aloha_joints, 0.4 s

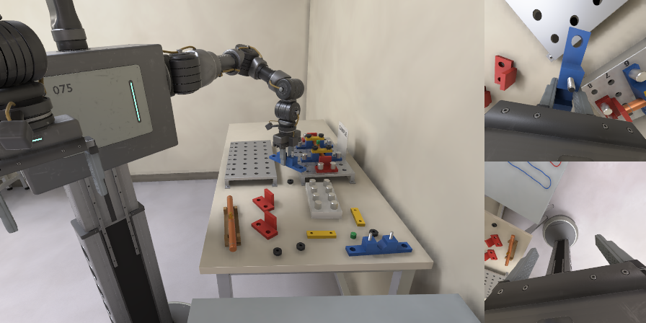R joints 118 27 -82 138 -83 32 -155, 352 -159 390, 0 0 -100, 0 -100 0, 110. L joints 89 112 -113 114 -67 -9 83, 170 625 109, 0 0 -100, 12 99 0, 30. Torso joints 863. Camera 803 -197 611, -67 61 -43, 69 72 -6
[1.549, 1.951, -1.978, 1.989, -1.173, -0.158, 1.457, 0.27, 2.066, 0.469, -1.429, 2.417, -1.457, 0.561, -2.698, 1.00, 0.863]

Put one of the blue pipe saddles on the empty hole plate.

[1.539, 2.159, -2.014, 1.765, -1.106, -0.070, 1.479, 0.00, 2.069, 0.472, -1.428, 2.418, -1.457, 0.564, -2.699, 1.00, 0.862]
